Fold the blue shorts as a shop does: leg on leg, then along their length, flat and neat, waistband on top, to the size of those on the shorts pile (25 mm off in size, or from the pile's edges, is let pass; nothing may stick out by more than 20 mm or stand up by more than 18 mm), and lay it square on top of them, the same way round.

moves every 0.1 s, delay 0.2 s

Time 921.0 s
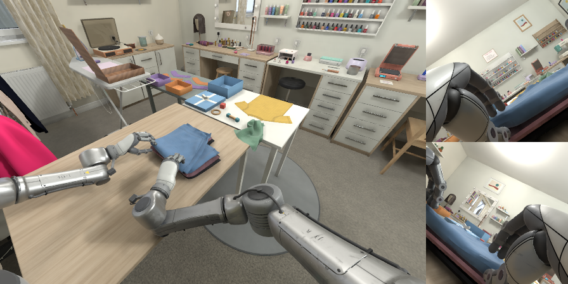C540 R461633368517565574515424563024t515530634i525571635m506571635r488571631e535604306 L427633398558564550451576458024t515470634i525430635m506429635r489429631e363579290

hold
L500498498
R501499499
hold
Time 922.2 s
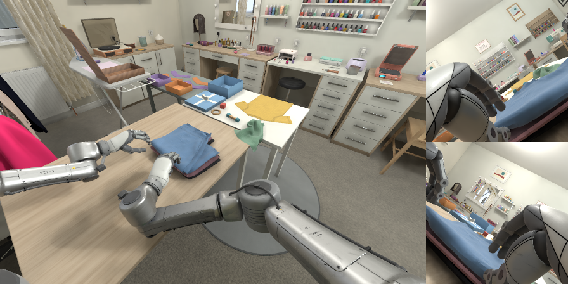C540 R458627364516574565519433572024t515530634i525571635m506571635r488571631e533601307 L423627394551575543444567451024t515470634i525430635m506429635r489429631e359569287

R501486503486503505500e499478511 L503485502489500511500
R501488503486503506500e500479510 L503488502489500511500
R502490503487503506500e501481509 L503490503489501510500
R503491504487504506500e501482508 L504491504490501510500
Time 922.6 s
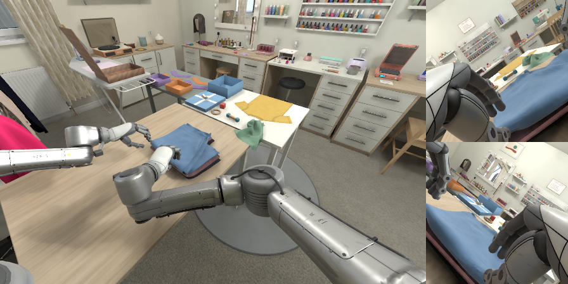C540 R458622365512587547526451583024t515530634i525571635m506571635r488571631e534591312 L423622395538587530435549442024t515469634i525430635m506429635r489429631e360555292

R503493505488504507500e501482508 L505492504490501510500
R503493506488505508500e502482507 L506493505489500510500
R504493507488505507500e501481507 L507493506489500510500
R505494508487505507500e502481507 L507494507489500510500
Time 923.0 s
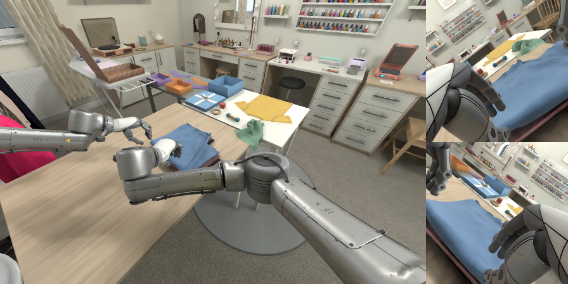C540 R458620366506595532534468589024t515530634i525571635m506571635r488571631e535584316 L424620396527594518429532438024t515469634i525430635m506429635r489429631e365542299

R505496508487504507500e504481507 L508495507489501510500
R506496509488504508500e505482507 L508495508489501510500
R506496508489504507500e504484505 L508496507490500510500e528488525
R505497507491504505500e502488503 L507497505492500508500e521496519
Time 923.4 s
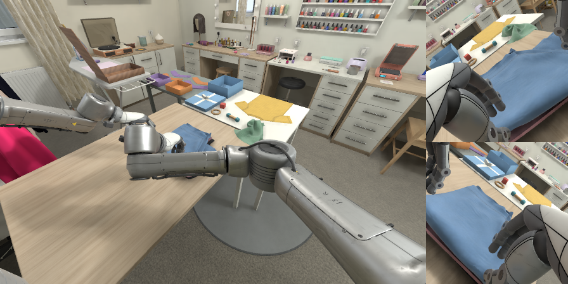C540 R459618370497599511543492590024t515530634i525571635m506571635r488571631e537576319 L426618399512599500425509434024t515469634i525430635m506429635r489429631e375531310

R503498504494503504500e500492502 L505498503495500505500
R501498501
hold
hold
